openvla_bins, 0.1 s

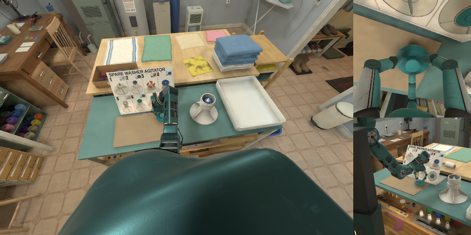R -103 -19 834, 0 50 86, 100 5 -3, 50, tips 0 -33 152, 29 17 152, -29 17 153. Camera 767, 0 -50 -86

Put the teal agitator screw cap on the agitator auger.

128 128 129 128 128 128 86 128 128 128 128 128 128 128 128 128
